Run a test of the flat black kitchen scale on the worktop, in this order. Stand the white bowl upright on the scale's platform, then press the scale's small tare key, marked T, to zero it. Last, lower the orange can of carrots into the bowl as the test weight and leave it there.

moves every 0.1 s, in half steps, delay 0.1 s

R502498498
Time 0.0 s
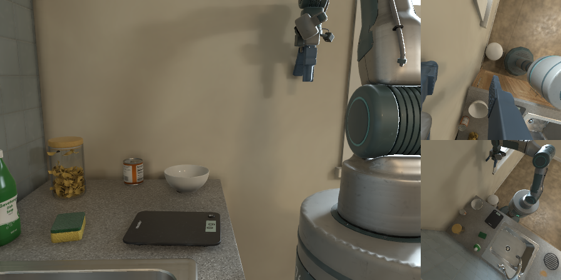C511 R581505521500600501504501400090e580426427

R493504495502504502500
R482512493505508503500
R467522488509514504500
R455530486513522506500
R444538484516528509500
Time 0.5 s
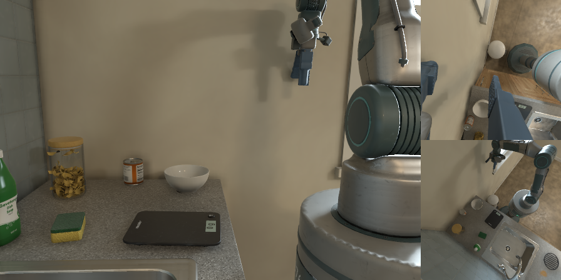C511 R576509520498600505497505400090e579425424

R438544485516530511500
R435546487516530511500
R435548491516532511492
R434548494517534513500
R432548494517532513482
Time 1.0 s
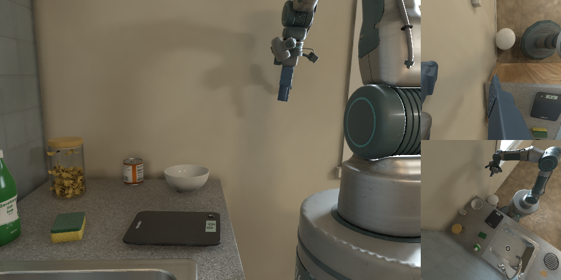C511 R559522517492597521468518407086e576423417

R430550496517532513500
R429550499515532514489
R429552499515532516500
R427554499514530520485
R426554497514530522500
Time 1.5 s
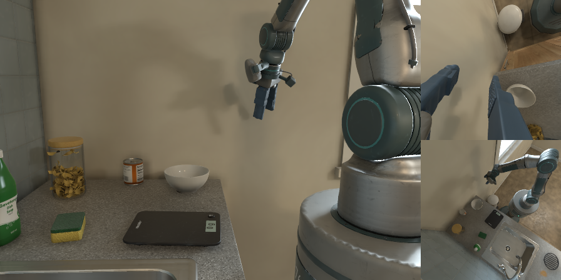C511 R540536517489592537439523424056e571423417

R427554499512528522500
R426554497509526525500
R427554499507526529500
R437548499505522528500
R453538498502514522500
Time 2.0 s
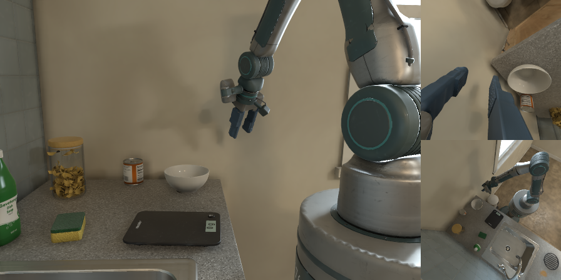C511 R520551517480585548419513443046e562427425

R463530498501512518500
R464528500502512520500
R453536500499512527500
R443544498495510531500
R438548497494508534500
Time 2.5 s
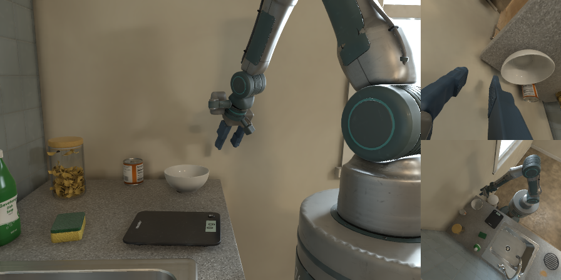C511 R509560518469580551412496453046e556432433

R447544499493508532500
R462536501494506525500
R474528501495504517500
R486518499498502511500
R494510499
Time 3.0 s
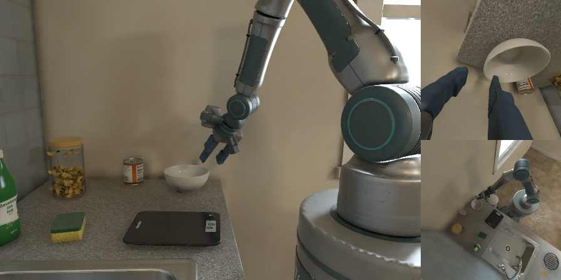C511 R497570518455575549412475459046e549441443

hold
hold
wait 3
R504494497
hold
hold
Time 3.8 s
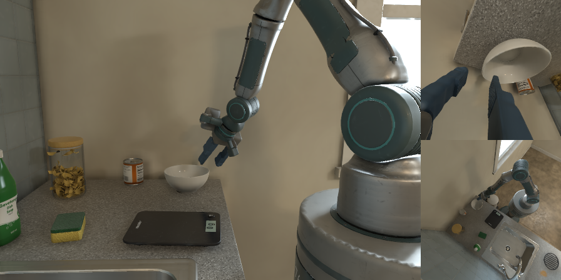C511 R496572518454574549413473459046e549442445

hold
R498514498
R491530497498500500500
R488542500
R491544504
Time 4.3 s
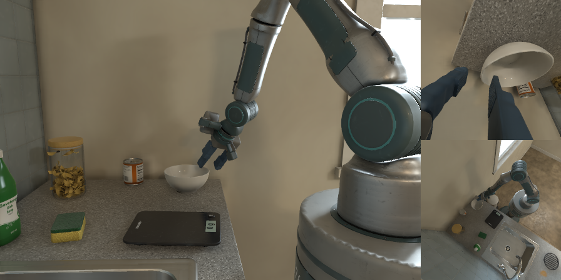C511 R495576518454575548413473459046e547444447

R494542503
R498532502500500502482
R505520503
R511512504
R509504503
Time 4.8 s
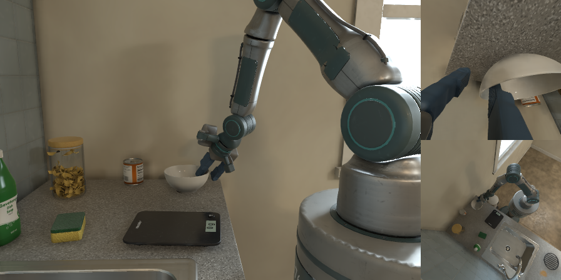C511 R494586520453574548413472459032e543451453

hold
hold
R502498498500500500472
hold
hold
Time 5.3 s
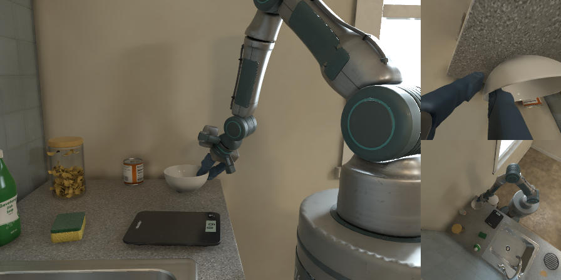C511 R494586520453574548413472459015e544452454

R502496498
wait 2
R502484489500498500500
R502472479500496500500
R499464458500490502500
R493464438500484502500
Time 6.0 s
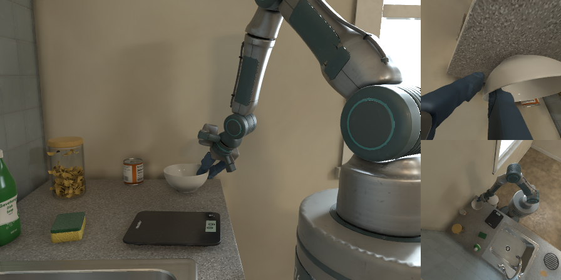C511 R494584519454575547413473458014e544450452

R486468419500476502500
R479472406498470502500
R476476399498468502500
R475478397498466502500
R477484394498464500500
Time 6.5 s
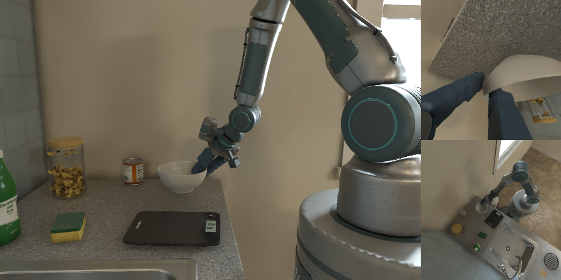C511 R490577498444575536425473440014e546441443

R477488394498464500500
R475492395498466502500
R475496397498468502500
R478498402498468502500
R480500412498470502500
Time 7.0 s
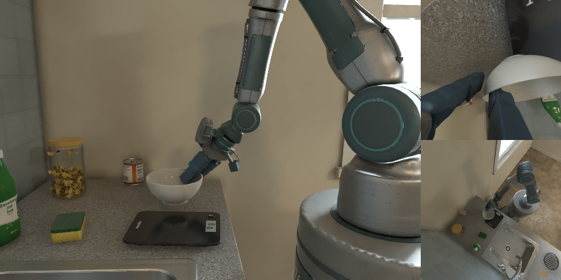C511 R484575471436575518446473420014e544437435

R485504428498474500500
R489506439498480500500
R492510455498484502500
R496512468500488502500
R499510482
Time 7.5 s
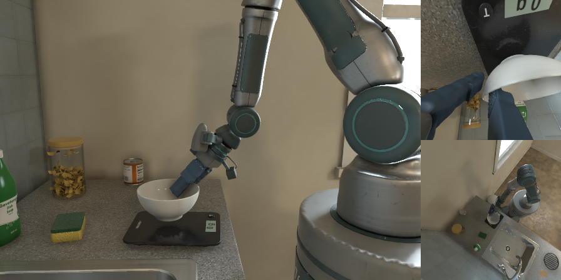C511 R479577453434575504464473411014e540438432

R500504490498496500500
hold
hold
hold
R504500497
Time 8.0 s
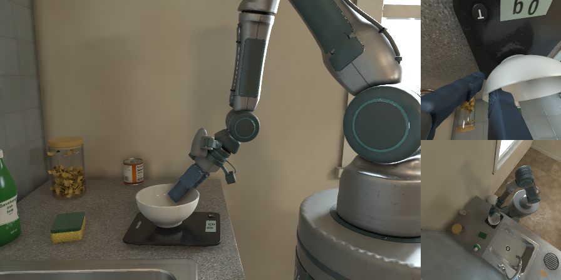C511 R479579451434575502467473409014e538439433

R504504497
R502506498
R502506498
R502508498
R502508498
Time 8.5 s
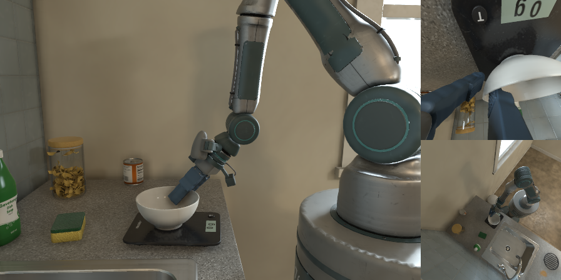C511 R479581451434575502467473409014e537441434

R502508498
R504496497
hold
R502494498
hold
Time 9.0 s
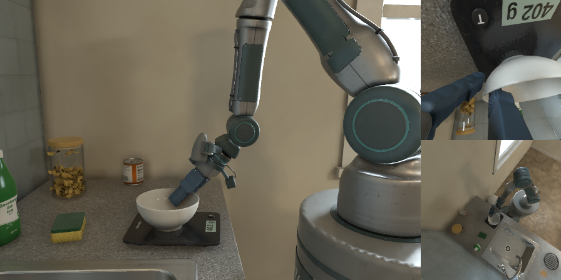C511 R479582451434575502467473409014e536441435

hold
R502496498
R502498498500500502527
hold
hold
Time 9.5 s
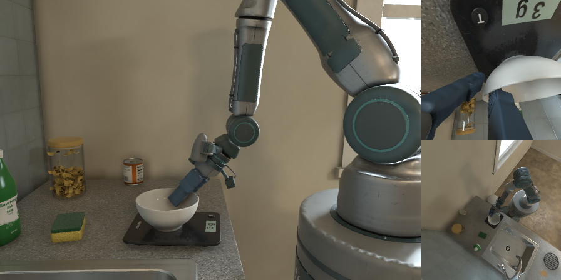C511 R479582451433574502467473409014e536442435

hold
hold
hold
hold
hold
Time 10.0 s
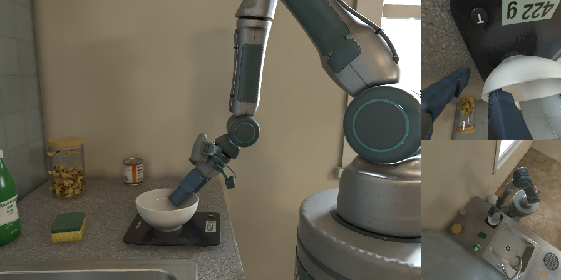C511 R479582451433574502467473409041e536442435

R503488491500500498500
R504476487
R508454490
R516442497502498500500
R536448508508492497500
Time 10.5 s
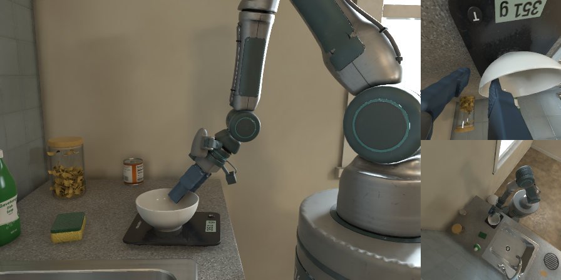C511 R479577450434575502467473410041e539437431

R556468516515484491460
R564492519518478487460
R562512515520476484460
R554528509518474485470
R547538500516474485500
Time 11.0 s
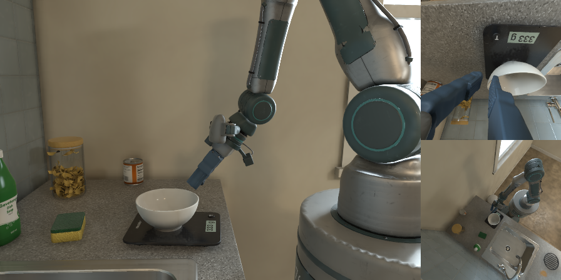C511 R492572454440580502479487403004e550431427

R535540492512478488500
R524536486508482490500
R516530485506486491500
R512524486505488493500
R506514491
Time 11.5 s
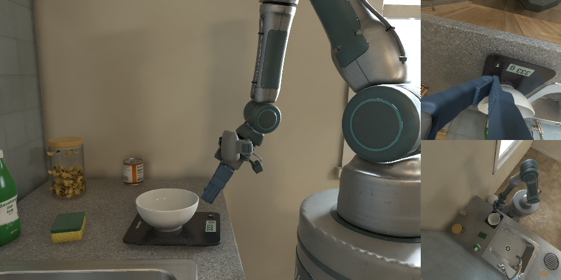C511 R500582452448586500497499400000e548435433

hold
R502500498500500500500
R502498498
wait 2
R502500500
R498502500
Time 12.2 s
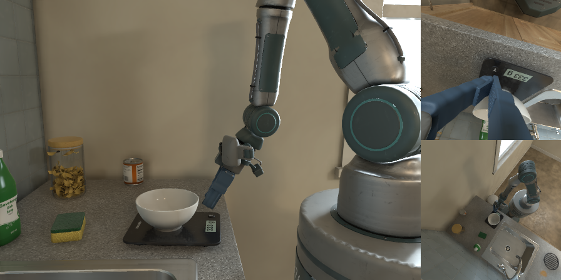C511 R501584451450586499500500400000e546436434

R498506500
R500508498
R502510498
R502510498
R502508498
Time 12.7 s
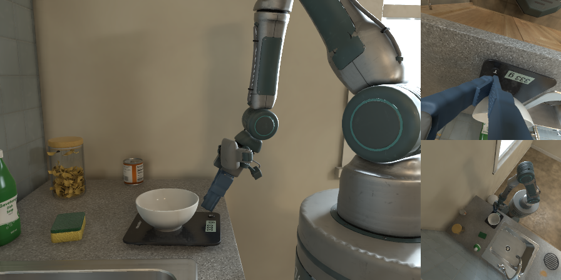C511 R500586452450586499500500400000e545438436

R504508497
R504510497
R502510498
R502508500
R502508500
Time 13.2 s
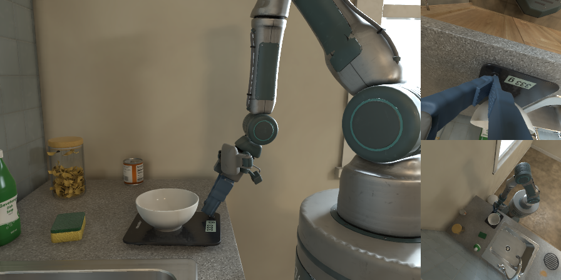C511 R500589452450586499500500400000e543440438

R502498498
hold
hold
hold
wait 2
R498490513502504500500
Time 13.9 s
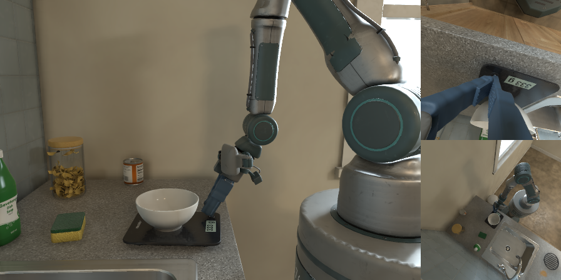C511 R500589452450586500500500400000e543440438

R493482530506510499500
R484480548510516500500
R475484555511522502510
R462484560511526504508
R452482561511528506529
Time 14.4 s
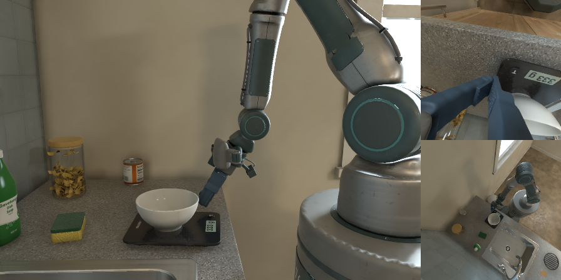C511 R497586461450586510489505401000e543439436

R443478557510528508500
R437476554510526508540
R434474552510526508500
R436472550508526511540
R437472548508524511500
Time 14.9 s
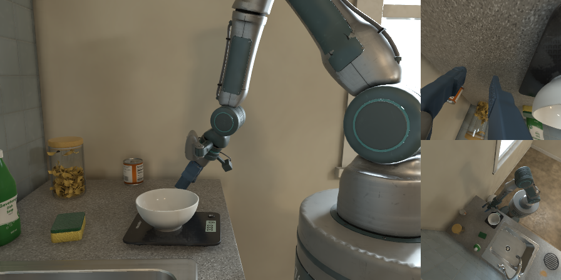C511 R479581477450581530463511408053e537440433

R439474545508522509528
R443478545505522507500
R447480544503522508500
R449480542503520508500
R450482541503520506500
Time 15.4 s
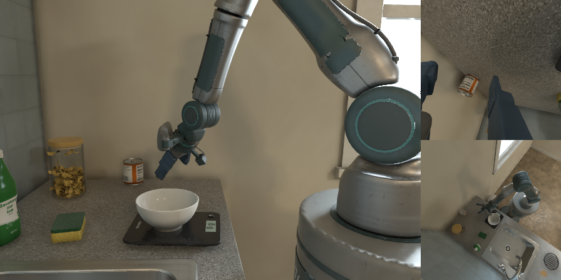C511 R463575490452576544444511418090e530443431

R452484539501518506500
R452484539501518508500
R452486539499518508500
R450484539499516508500
R450484539500516510500
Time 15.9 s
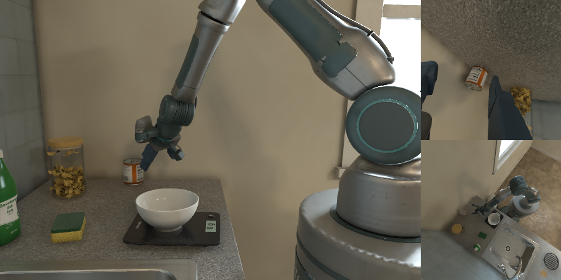C511 R450572501455573551431508429090e524448432

R450484539502516512500
R450486539502516512500
R454486537502514510500
R461490531504512509500
R470496526503508508500
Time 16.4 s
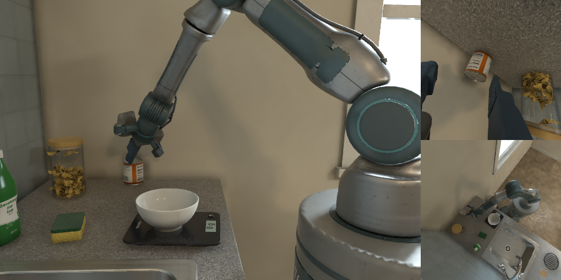C511 R437569511457569558421502439090e517454434

R482498515503506506500
R493498507
hold
R502496500
hold
hold
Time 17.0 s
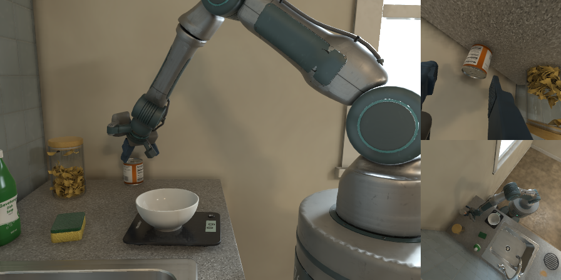C511 R433569515457567560419500442090e515458436

R495508507500506500500
R487518517500514502500
R480528526502520502500
R481532530502522502500
R485532529
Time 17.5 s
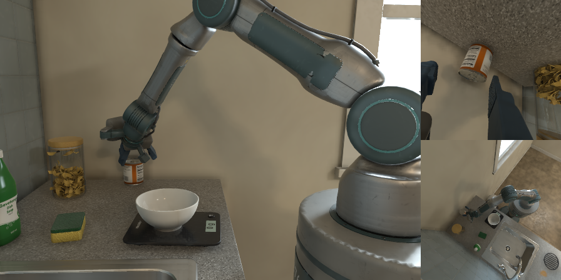C511 R430573518462567564414500449090e510464437

R488528526500506500500
R492522524
R495520519502500502488
R500514514
R504506511
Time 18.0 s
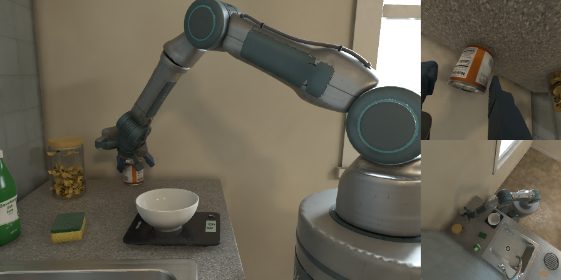C511 R426582526466566567411500455090e506475441

R505500505
hold
hold
R504496497500500500460
R504496497500500500460
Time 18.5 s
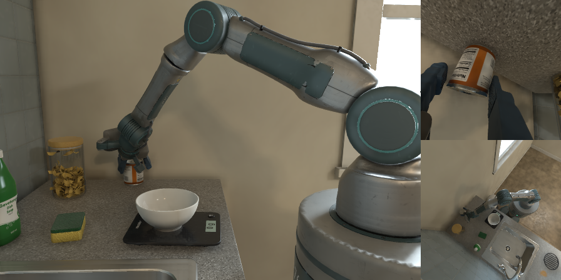C511 R427583527466566567411500455074e506476442

R504498497500500500460
R504498497500500500490
R504498497500500500490
R504498497500500500490
hold
hold
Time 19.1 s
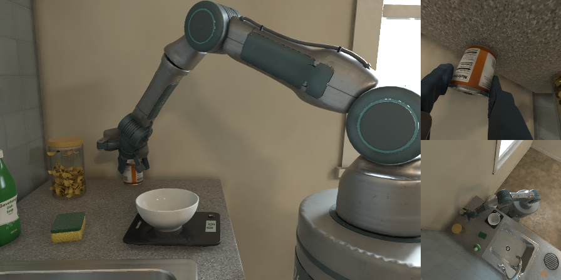C511 R427583527466566567411499455069e506476442

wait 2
R504484491
R509468480
R516452465
R525446445500502500500
R532446427500504500500
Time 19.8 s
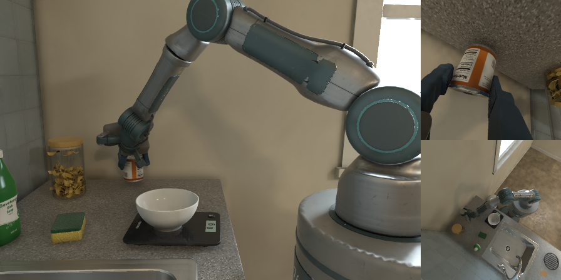C511 R429577522466566567411499455069e507471439

R538448416
R545452411502502498500
R547454410
R547458410
R547460408
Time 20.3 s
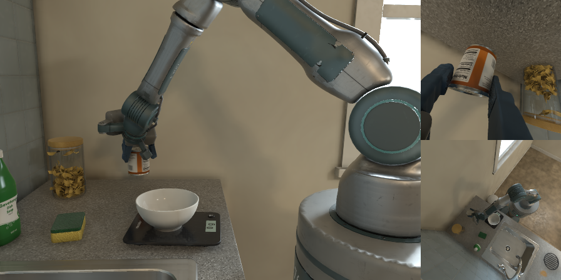C511 R439565500467566568410500456069e514453426

R546460406500498500500
R546462406500496498500
R546464406500496498500
R544466405
R544470403500496500500
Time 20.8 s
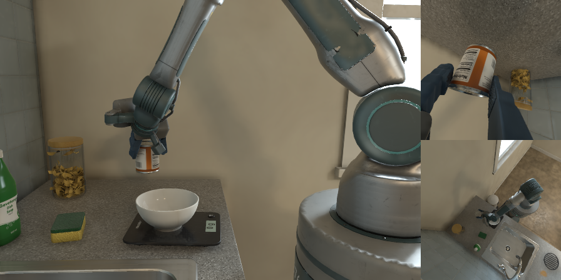C511 R450556476465566566411499454069e524438412

R544476403500494500500
R546482402500494500500
R548492404502494500500
R548508406502492498500
R547524410502490498500
